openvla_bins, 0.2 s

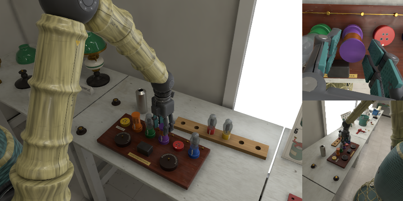R 52 109 1042, 5 79 61, 65 44 -62, 50. Camera 852, -5 -78 -62

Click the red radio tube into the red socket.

128 116 118 128 128 128 113
